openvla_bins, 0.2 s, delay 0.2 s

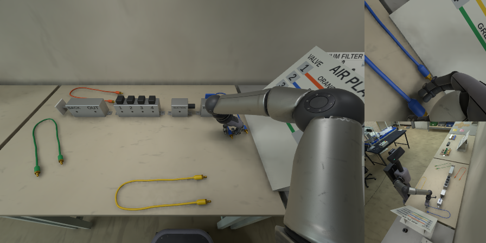R 220 47 647, 4 68 73, 100 -5 -1, 32, tips 12 17 104, 20 62 105, 5 62 105, -8 33 55. Base. Head 0 49. Camera 1383, 0 -66 -75

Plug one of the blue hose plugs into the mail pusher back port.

127 124 129 120 129 128 103 128 128 128 128 128 128 128 128 128 128 128 128 128 128 128 128 128
